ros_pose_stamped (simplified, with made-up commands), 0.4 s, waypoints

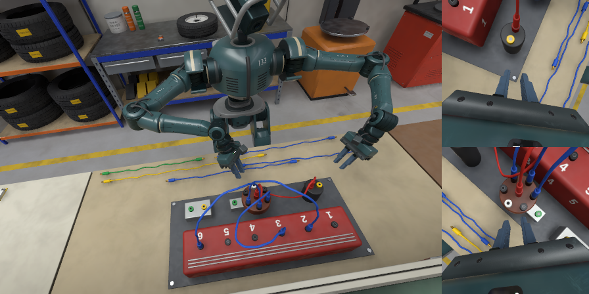R 445 -93 154, 34 31 -89, 80 -58 11, 23. L 470 308 153, 13 -42 -90, -98 -20 -5, 23. Base. Camera 870 -172 832, -65 2 -76, 13 99 -8
right_pose: {position: {x: 0.4447, y: -0.0929, z: 0.1536}, orientation: {x: -0.859, y: -0.453, z: -0.230, w: 0.056}}
right_gripper: {position: 0.0235}
left_pose: {position: {x: 0.4704, y: 0.3077, z: 0.1530}, orientation: {x: 0.750, y: -0.622, z: 0.189, w: 0.125}}
left_gripper: {position: 0.0232}
base: {forward: 0.0000, left: 0.0000, turn_left: 0.000}

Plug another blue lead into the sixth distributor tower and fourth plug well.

right_pose: {position: {x: 0.4002, y: -0.0784, z: 0.1253}, orientation: {x: -0.833, y: -0.548, z: -0.058, w: -0.058}}
left_pose: {position: {x: 0.4219, y: 0.3879, z: 0.1250}, orientation: {x: 0.747, y: -0.664, z: 0.035, w: -0.016}}
